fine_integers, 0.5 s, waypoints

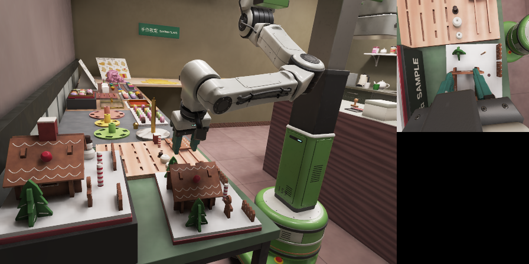R 696 269 141, -3 -41 -91, -100 -6 6, 45. Base. Camera 927 888 404, -38 -87 -31, -92 38 7
69594,26856,14090,20434,-18888,3744,4527,0,0,0

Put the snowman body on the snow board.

69801,7778,7820,25397,-18249,132,4527,-1,2,1
